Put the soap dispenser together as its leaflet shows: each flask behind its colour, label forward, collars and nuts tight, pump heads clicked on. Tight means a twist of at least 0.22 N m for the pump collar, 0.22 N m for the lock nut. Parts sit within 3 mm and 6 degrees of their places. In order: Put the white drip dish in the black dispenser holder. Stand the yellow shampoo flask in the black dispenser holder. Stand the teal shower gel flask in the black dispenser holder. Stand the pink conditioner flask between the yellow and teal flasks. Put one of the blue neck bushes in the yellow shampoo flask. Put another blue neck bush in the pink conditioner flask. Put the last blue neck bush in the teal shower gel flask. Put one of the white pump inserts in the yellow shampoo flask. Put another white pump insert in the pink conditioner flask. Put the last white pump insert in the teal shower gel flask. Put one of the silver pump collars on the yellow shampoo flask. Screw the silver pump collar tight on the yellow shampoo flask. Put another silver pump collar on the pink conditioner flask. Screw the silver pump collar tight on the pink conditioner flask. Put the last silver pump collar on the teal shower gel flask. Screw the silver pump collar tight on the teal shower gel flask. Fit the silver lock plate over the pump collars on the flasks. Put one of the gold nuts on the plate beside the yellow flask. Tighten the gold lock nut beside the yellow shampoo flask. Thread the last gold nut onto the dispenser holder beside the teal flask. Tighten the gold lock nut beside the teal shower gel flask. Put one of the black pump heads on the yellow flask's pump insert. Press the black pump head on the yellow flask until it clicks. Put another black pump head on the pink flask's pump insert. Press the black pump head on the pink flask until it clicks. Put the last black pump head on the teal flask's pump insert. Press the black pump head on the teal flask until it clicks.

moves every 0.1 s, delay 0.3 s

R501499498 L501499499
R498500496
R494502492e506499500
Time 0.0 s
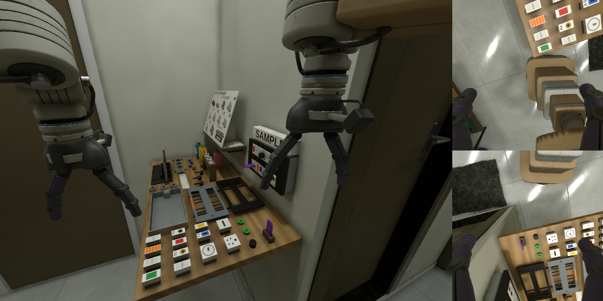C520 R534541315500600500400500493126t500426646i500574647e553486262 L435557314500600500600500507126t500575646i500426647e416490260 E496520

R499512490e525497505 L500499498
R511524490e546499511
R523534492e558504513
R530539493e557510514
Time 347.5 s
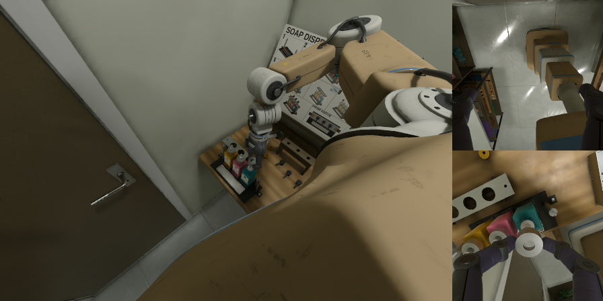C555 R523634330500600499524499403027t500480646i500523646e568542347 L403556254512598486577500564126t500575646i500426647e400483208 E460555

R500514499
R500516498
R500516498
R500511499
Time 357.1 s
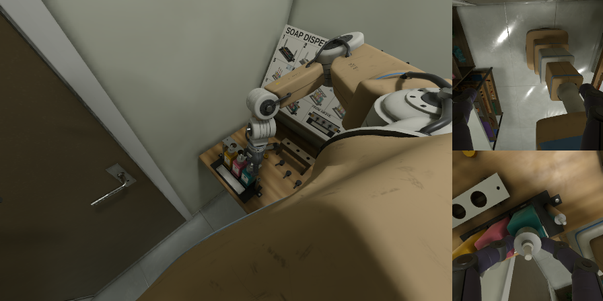C555 R524648330500600500509500400028t500477645i500522646e566550346 L403556254512598486577500564126t500575646i500426647e400483208 E460555

R500499499500560500500e498501500
R500498499500559500500
R500498499500558500500
R500499498500560500500
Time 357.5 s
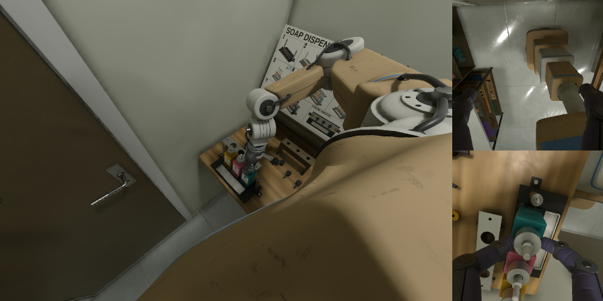C555 R524648330500600500429500430028t500477645i500522646e567552346 L403556254512598486577500564126t500575646i500426647e399483208 E460555

R500499498500556500500
R500499498500536500500
R500498499
R500498499500502500500
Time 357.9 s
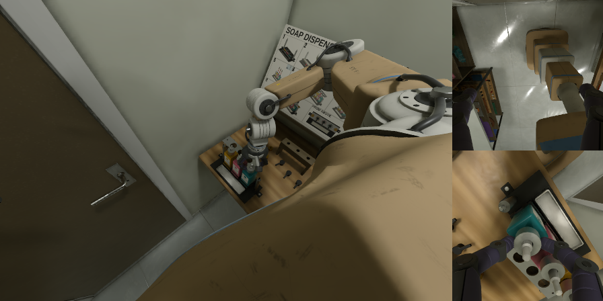C555 R524648330500600500401500510028t500477645i500522646e568553346 L403556254512598486577500564126t500575646i500426647e400483208 E460555

hold
Rt500509497i500487496
R500498498500499500500t500503499i500496499
R500498498500494500500t500499500i500501500
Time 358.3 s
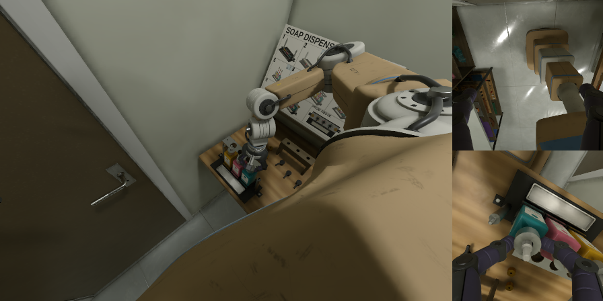C555 R524648330500600500409500541028t500477645i500522646e568554345 L403556254512598486577500564126t500575646i500426647e400483208 E460555

R500499498500474500500t500497500i500503500e496496502
R500499498500453500500
R500498499500443500500
R500498499500442500500
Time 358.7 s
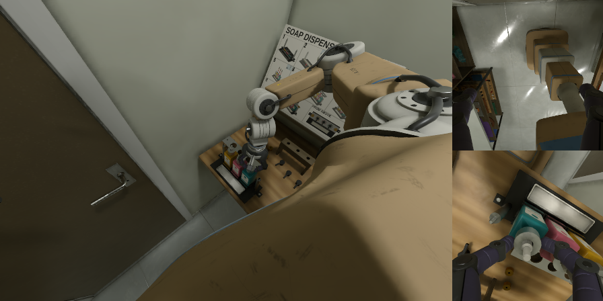C555 R524648330500600499406500533031t500476646i500523646e568554345 L403556254512598486577500564126t500575646i500426647e400483208 E460555

R500499499501441500500i500501500
R500499498501440501500t500499500e497496501
R500498498500441500500i500501500
R500498498500441500500i500501500
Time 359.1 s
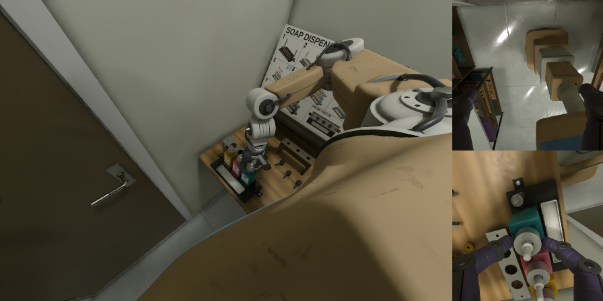C555 R524648330500600500419500442034t500474645i500525646e567552346 L403556254512598486577500564126t500575646i500426647e400483208 E460555

R500499499500441500500
R500499499500445500500
R501498498500467500500
R501498498500488500500
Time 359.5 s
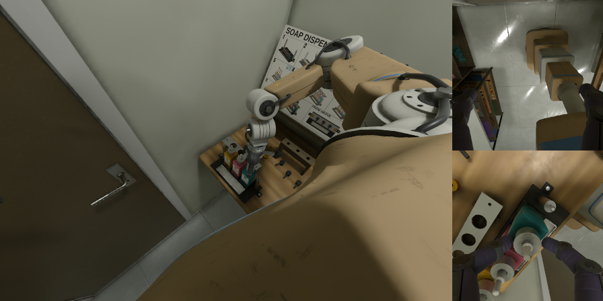C555 R524648329500600500483500401036t500473646i500526646e567551346 L403556254512598486577500564126t500575646i500426647e399483208 E460555

hold
hold
Rt500504500i500496500
hold
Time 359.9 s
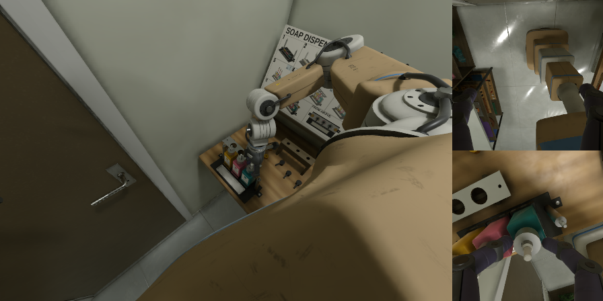C555 R524648329500600500524500403036t500473646i500526646e567551346 L403556254512598486577500564126t500575646i500426647e399483208 E460555

Ri500496500
Rt500499500i500496500
Rt500502500i500496499
Rt500507498i500490497
Rt500513496i500484494
Ri500484494
R500499499501504500500t500512496i500483494
R499499499501524500500e497497502
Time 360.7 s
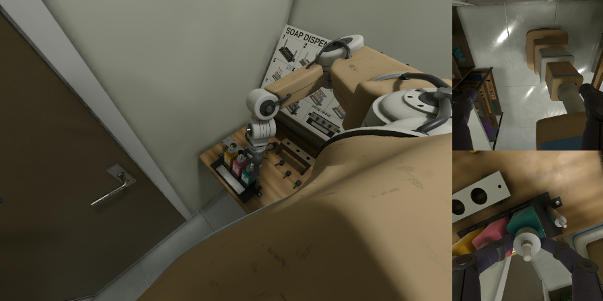C555 R524648329500600500524500403028t500477645i500522646e567551346 L403556254512598486577500564126t500575646i500426647e399484208 E460555

R499498499500547500500
R499498499500558500500
R500499499500559500500
R501499499500559500500
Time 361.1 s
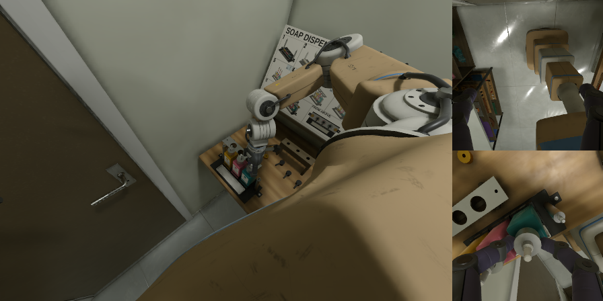C555 R524648330500600500499500400028t500477645i500522646e566551346 L403556254512598486577500564126t500575646i500426647e399484208 E460555

R500499499500560500500
R500499498500560499500e498501501
R500499498500559499500
R500498499501560500500
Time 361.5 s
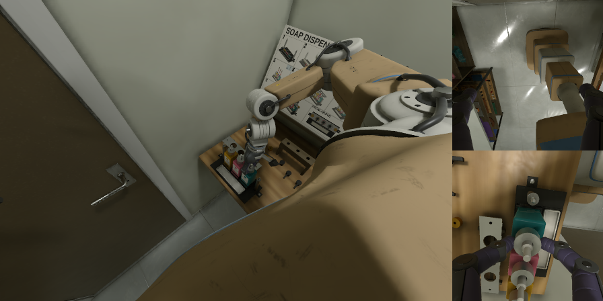C555 R524649330500600500415500448028t500477645i500522646e567553346 L403556254512598486577500564126t500575646i500426647e399484208 E460555

R500498499501556500500
R500499498500534500500
R500499498500513500500
hold
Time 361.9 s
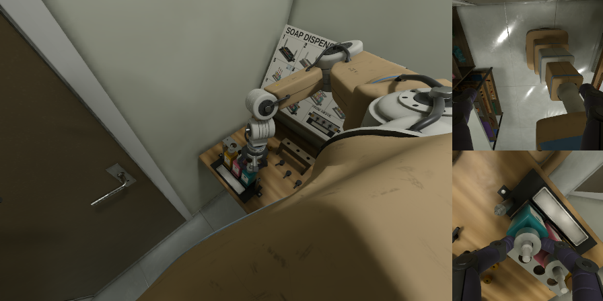C555 R524648330501600500405501531028t500477645i500522646e567554345 L403556254512598486577500564126t500575646i500426647e400483208 E460555

hold
R500498499500499500500t500509497i500487496
R500498499500494500500t500503499i500496499
R500498499500474500500t500499500i500501500e499496502
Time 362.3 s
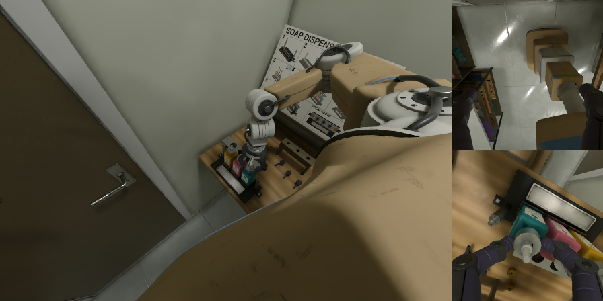C555 R524648330501600500409501541028t500477645i500522646e567554345 L403556254512598486577500564126t500575646i500426647e400483208 E460555

R500498498500452500500t500497500i500503500
R500499498500443500500
R500499499500441501500
R500498499500441501500i500501500e497495501
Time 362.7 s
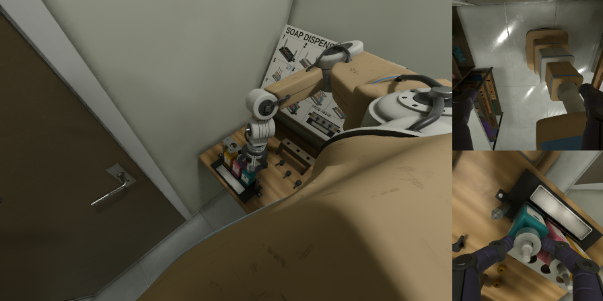C555 R524648330501600500400501505032t500475646i500524646e567553346 L403556254512598486577500564126t500575646i500426647e400483208 E460555

R501498499500441500500i500501500
R500498499500441500500t500499500i500501500
R500499499500441500500i500501500
R500499498500441500500t500499501
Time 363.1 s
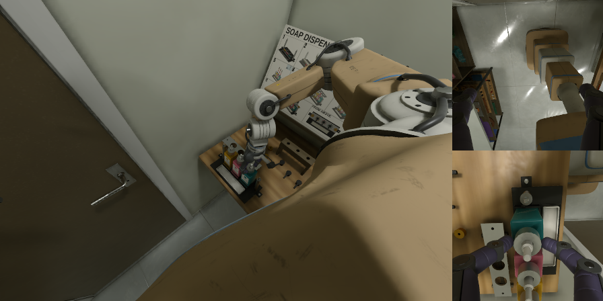C555 R524648330500600500434500425034t500474645i500525646e567552346 L403556254512598486577500564126t500575646i500426647e399483208 E460555

R500498498500444500500e497496502
R500498499501466500500
hold
R500499498500498500500
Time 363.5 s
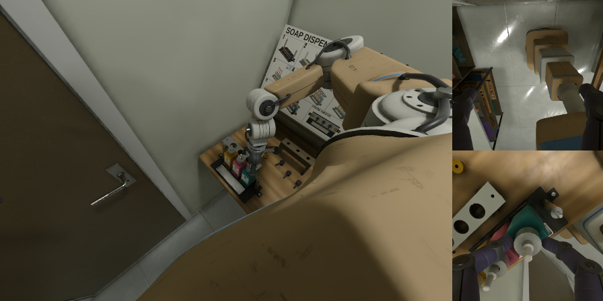C555 R524648329500600499505499400036t500473646i500526646e567551346 L403556254512598486577500564126t500575646i500426647e400483208 E460555

Ri500501501
hold
R500498499t500506500i500496501
Ri500495500
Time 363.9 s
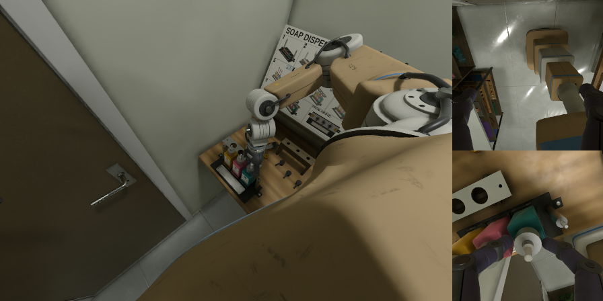C555 R524649330500600500525500403037t500473646i500526647e566551346 L403556254512598486577500564126t500575646i500426647e399483208 E460555

Rt500506500i500494500
Rt500501499i500498499
Rt500506498i500491497
Rt500510496i500485495
R500499499500504500500t500514495i500481493
R500498499500521500500
R501498498501539500500t500512496
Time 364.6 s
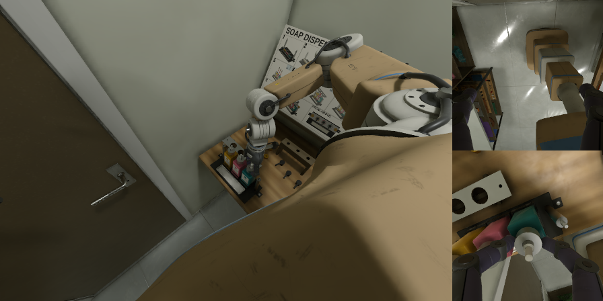C555 R524648330500600500525500403030t500477646i500523647e566551346 L403556254512598486577500564126t500575646i500426647e399483208 E460555

R501498498501547500500
R500499499500549500500e499501500
R500499499500550500500
R500498499500550500500
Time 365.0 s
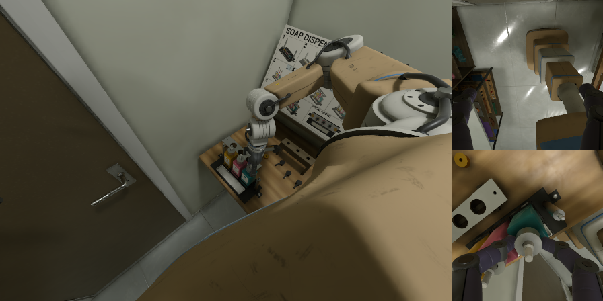C555 R524648330500600500485500401027t500478646i500522646e567552346 L403556254512598486577500564126t500575646i500426647e399483208 E460555

R500498498500550500500
R500499498500551500500e498501500
R500498499500549500500
R500498499500550500500
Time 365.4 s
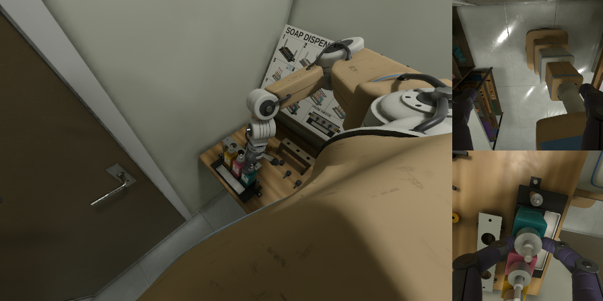C555 R524648330500600500422500438027t500478646i500522646e568553346 L403556254512598486577500564126t500575646i500426647e400483208 E460555

R500498498500550500500
R500499498500547500500
R500499499500528500500
R500498499500510500500
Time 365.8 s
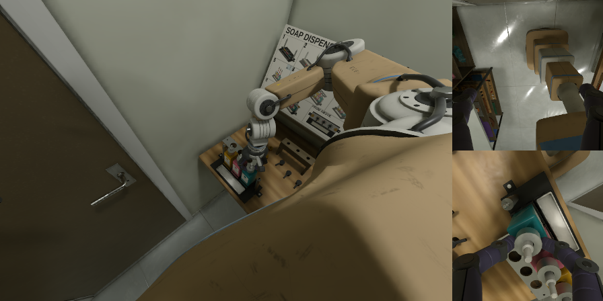C555 R524648330500600500400500508027t500478646i500522646e568553345 L403556254512598486577500564126t500575646i500426647e400483208 E460555

hold
hold
R500498498501499500500t500509497i500486496
R500498498501494500500t500503499i500495499
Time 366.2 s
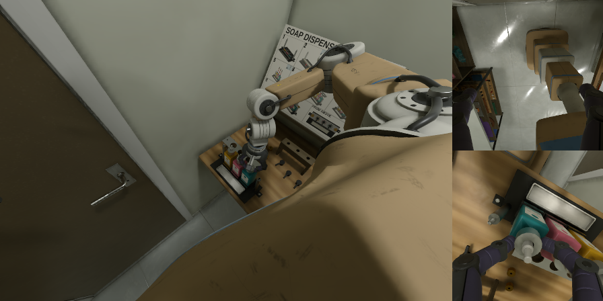C555 R524648330500600500409500542027t500478646i500522646e568554345 L403556254512598486577500564126t500575646i500426647e400483208 E460555

R500498499500474499500t500499500i500501500e496497502
R500499499500453499500t500497500i500503500
R500499499500442500500t500497500i500503500
R500498498500441500500e498496502
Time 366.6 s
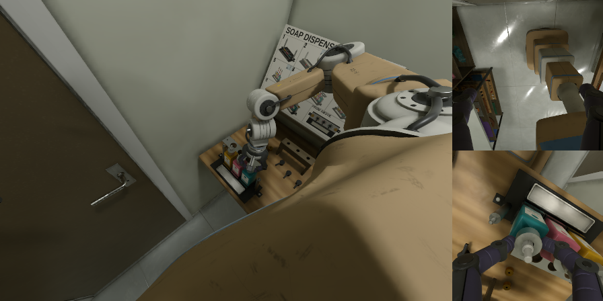C555 R524648330500600500403500526029t500477646i500523647e568554345 L403556254512598486577500564126t500575646i500426647e400483208 E460555

R500498498500441500500t500498500
R500499498500442500500
R500499499500441500500
R500499499501440501500e498495501
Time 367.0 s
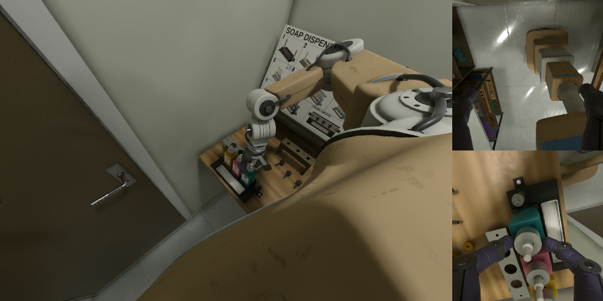C555 R524648330500600500418500442035t500474646i500526647e567552346 L403556254512598486577500564126t500575646i500426647e400483208 E460555

R500499498500440501500
R500498498500445500500
R500498498500466500500
R500498499501487500500
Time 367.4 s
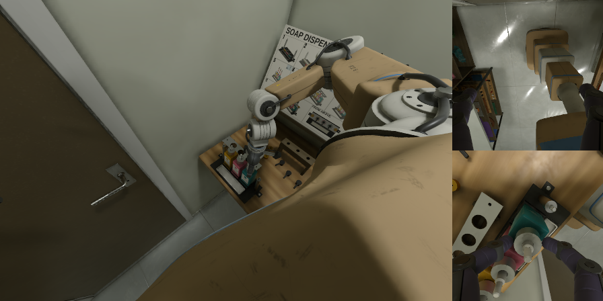C555 R524649330499600500483500401036t500473646i500526647e567552346 L403556254512598486577500564126t500575646i500426647e399484208 E460555

R501499499
hold
Rt500505500i500495500
hold
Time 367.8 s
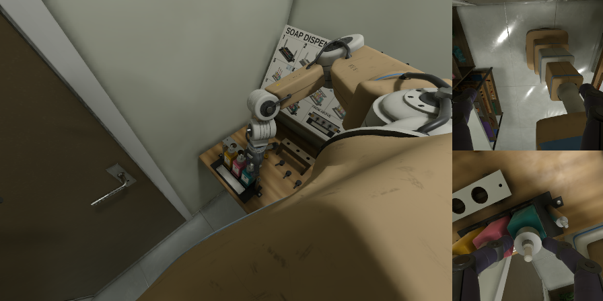C555 R524649330499600500524500403036t500473646i500526647e567551346 L403556254512598486577500564126t500575646i500426647e399484208 E460555

Rt500505500i500495500
Rt500501500i500498500
Rt500505498i500492497
Rt500510497i500485495
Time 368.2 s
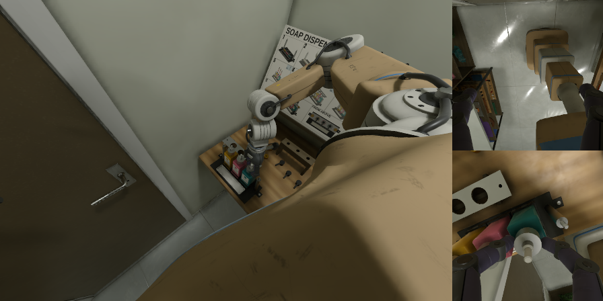C555 R524649330499600500524500403031t500476646i500523647e567551346 L403556254512598486577500564126t500575646i500426647e399484208 E460555

R500498498500504500500t500512495i500481493
R500498498500525500500t500512496i500482494
R500499499500547500500t500512496i500482494
R500499499500558500500e499502500
R500498499500558500500
R500498498500560500500
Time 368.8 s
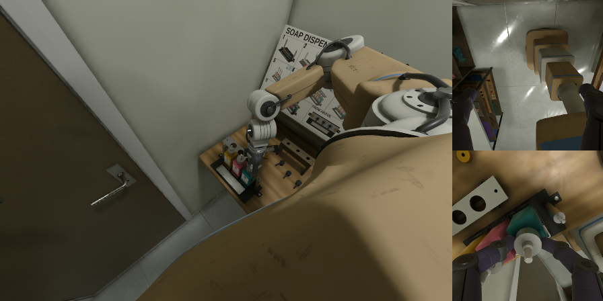C555 R524649329499600500487500401028t500478646i500522646e567552346 L403556254512598486577500564126t500575646i500426647e399484208 E460555

R500499498500560500500
R500499499500560500500e500502500
R501498499499559500500
R500498498499560500500
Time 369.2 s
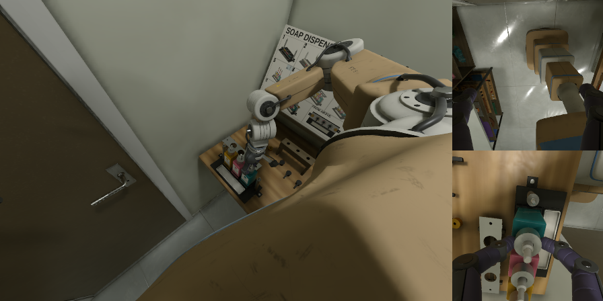C555 R524649329500600501415500448028t500478646i500522646e568553346 L403556254512598486577500564126t500575646i500426647e399483208 E460555

R500499498500554500500e499501500
R500499499500535500500
R500498499500513500500
hold
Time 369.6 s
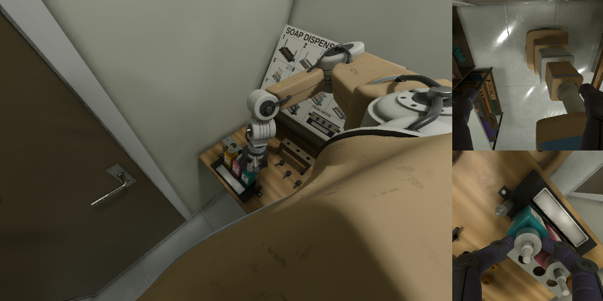C555 R524649329500600500402500521028t500478646i500522646e568554345 L403556254512598486577500564126t500575646i500426647e399483208 E460555

hold
Rt500509497i500486495
R500498498500494500500t500503499i500495499
R500498498500474500500t500499500i500501500
R500498499501453500500t500497500i500503500
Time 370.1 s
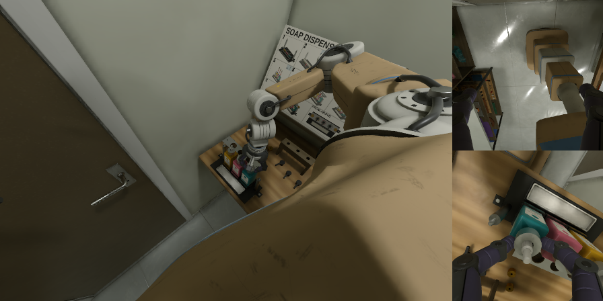C555 R524649330500600500409500541028t500478646i500522646e568554345 L403556254512598486577500564126t500575646i500426647e399484208 E460555

R500498499501443500500t500497500i500503500
R500499498500441500500e496496502
R500499498500441500500
R500498499500441500500i500501500
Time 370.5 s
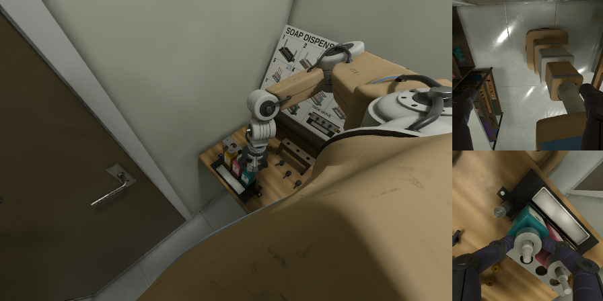C555 R524649330500600500400500505032t500476646i500524647e568554345 L403556254512598486577500564126t500575646i500426647e399484208 E460555

R500498499500442500500
R500499499500441500500t500499500
R500499498500440500500e496496502
R500498498500445500500
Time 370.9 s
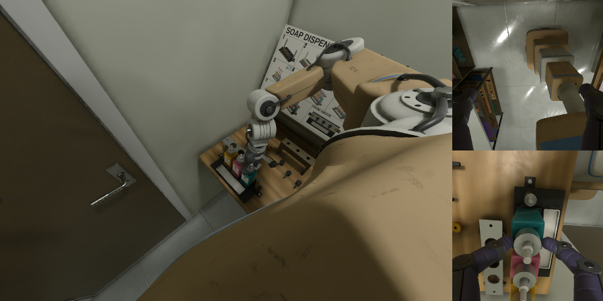C555 R524649330500600500442500419036t500474646i500526647e568552346 L403556254512598486577500564126t500575646i500426647e400483208 E460555

R499498499500466500500
R500498499500488500500
hold
hold
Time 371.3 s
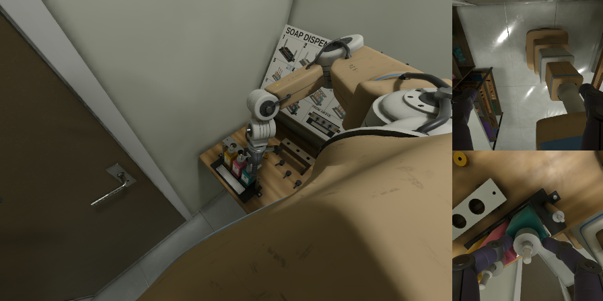C555 R524649329500600499520499402037t500473646i500526647e566551346 L403556254512598486577500564126t500575646i500426647e399483208 E460555

Rt500504500i500495500
hold
Rt500504500i500495500
Rt500499500i500498500
Rt500504499i500493498
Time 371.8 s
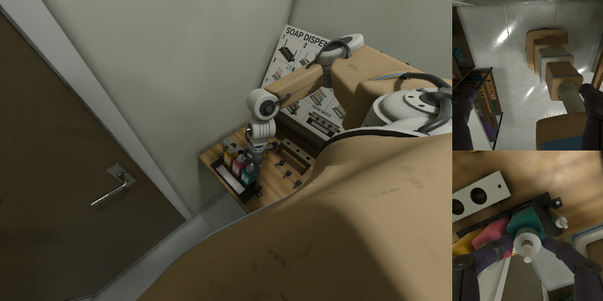C555 R524649330500600499524499403036t500474646i500526647e567551346 L403556254512598486577500564126t500575646i500426647e399483208 E460555

Rt500509497i500486495
R500499499501504500500t500513496i500482493
R500499499501525500500i500483494
R499499498500547500500t500512496i500483494
R500499498500557500500e496500500
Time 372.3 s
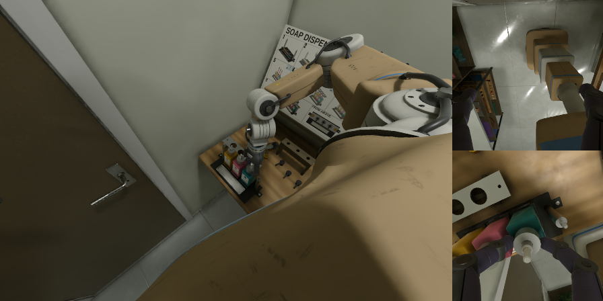C555 R524649330500600499523499403029t500476646i500521646e567551346 L403556254512598486577500564126t500575646i500426647e399483208 E460555

R500499499501558499500
R500499499501560499500
R500499499500560500500
R500499499500560500500
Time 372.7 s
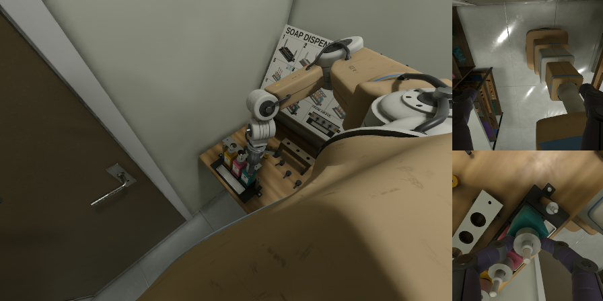C555 R524649329500600500466500406028t500477645i500521646e567551346 L403556254512598486577500564126t500575646i500426647e399483208 E460555

R500499498500560500500
R500499498500560500500
R500499499501556500500e499501500
R501498499501535500500
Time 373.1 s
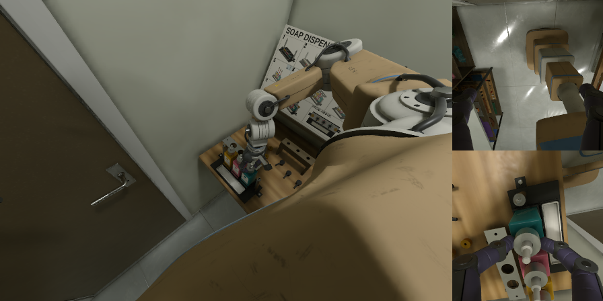C555 R524649330501600500406501466028t500477645i500521646e567553346 L403556254512598486577500564126t500575646i500426647e400483209 E460555

R500498499500512500500
hold
hold
R500499498500499500500t500509497i500487496
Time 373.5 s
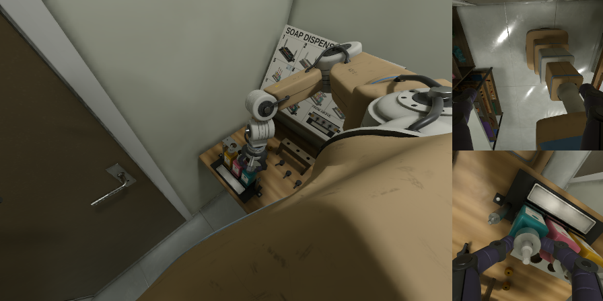C555 R524649330501600500408501540028t500477645i500521646e567554346 L403556254512598486577500564126t500575646i500426647e399483208 E460555

R500499498500494500500t500503499i500496499
R501498499500474500500t500499500i500501500
R501498499500453500500t500497500i500503500
R500499498500443500500
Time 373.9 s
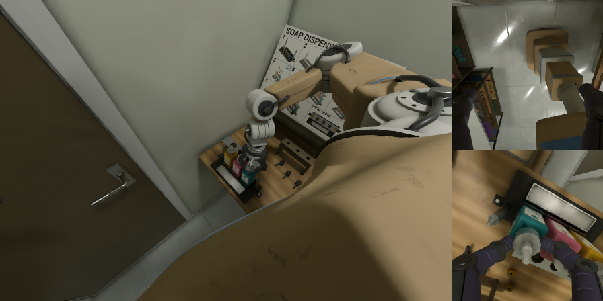C555 R524649330501600500409501541028t500477645i500521646e567554345 L403556254512598486577500564126t500575646i500426647e399484208 E460555

R500499498500441500500e497496502
R500498499500441501500t500501500
R500498499500441500500t500501500i500501500
R500499498500440500500
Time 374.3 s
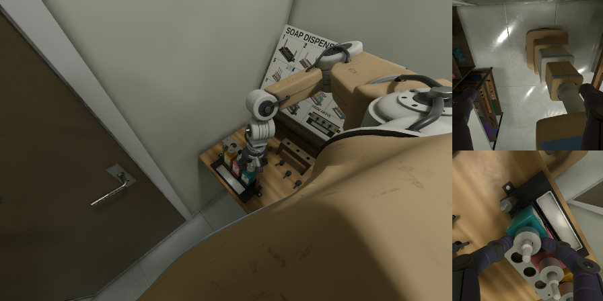C555 R524649329501600500404501472034t500474646i500524646e567553346 L403556254512598486577500564126t500575646i500426647e399483208 E460555

R500499498500441500500t500499500i500501500e498497502
R501498499500441500500i500501500
R501498499500446500500
R500499498500467500500i500501500e497496502
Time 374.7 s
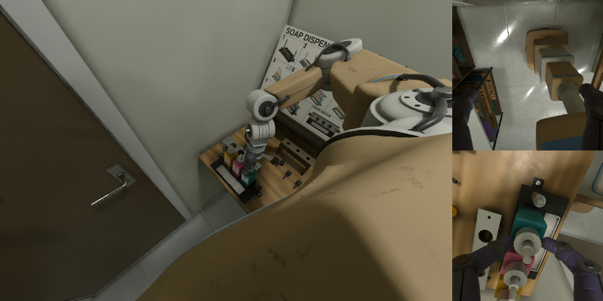C555 R524649330500600500452500412034t500475646i500525646e567553346 L403556254512598486577500564126t500575646i500426647e399484208 E460555

R500499498500487500500
Rt500499500
hold
Rt500504500i500496500
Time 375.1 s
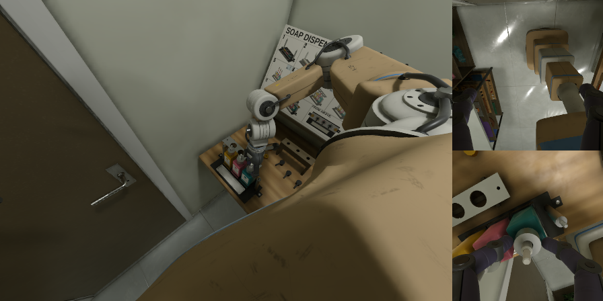C555 R524649330500600500522500403036t500474646i500526646e566551346 L403556254512598486577500564126t500575646i500426647e399483208 E460555

hold
Ri500496500
Rt500499500i500496500
Rt500503499i500494498
Rt500508498i500488497
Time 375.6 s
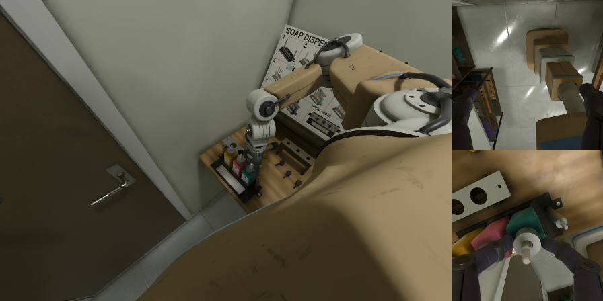C555 R524649329500600500525499403032t500476646i500524646e566551346 L403556254512598486577500564126t500575646i500426647e399483208 E460555

R500498499501504500500t500513496i500484494
R500498499501521500500
R499499499500539500500t500513496i500483494
R500499499500548500500t500512496
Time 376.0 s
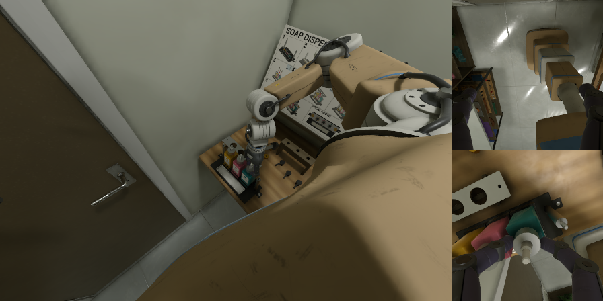C555 R524649329500600500524499403029t500476646i500522646e566551346 L403556254512598486577500564126t500575646i500426647e399483208 E460555

R500498499500549500500
R500498499501550500500
R500499498501549500500e499500501
R500499498500549500500
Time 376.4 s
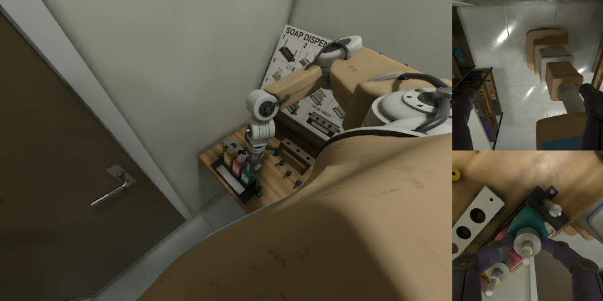C555 R524649330500600500477500403028t500477645i500521646e567552346 L403556254512598486577500564126t500575646i500426647e400483208 E460555

R500498499500549500500
R500498499500551500500
R500498499500551500500
R501499498500549499500
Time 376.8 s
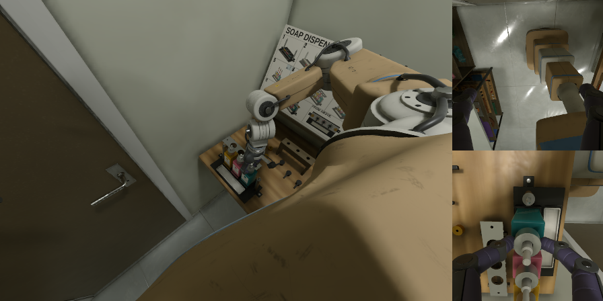C555 R524649330500600500412500453028t500477645i500521646e567553346 L403556254512598486577500564126t500575646i500426647e400483208 E460555

R500499499500546499500e497500501
R500498499501530500500
hold
hold
